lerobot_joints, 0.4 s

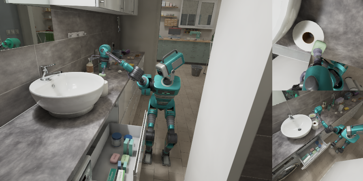R joints 160 6 61 70 -111 -115 -29, 311 -501 520, 7 -11 -99, -87 -49 -1, 0. Torso joints 205. Camera 1525 -147 908, -92 -7 -38, -10 99 5
{"j1.pos": 160.3, "j2.pos": 5.9, "j3.pos": 61.3, "j4.pos": 70.3, "j5.pos": -111.3, "j6.pos": -115.0, "j7.pos": -29.1, "grip.pos": 0, "t1.pos": 205.0}

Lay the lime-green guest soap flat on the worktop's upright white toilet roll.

{"j1.pos": 159.0, "j2.pos": 6.8, "j3.pos": 65.2, "j4.pos": 70.1, "j5.pos": -113.1, "j6.pos": -115.2, "j7.pos": -28.6, "grip.pos": 0, "t1.pos": 204.2}
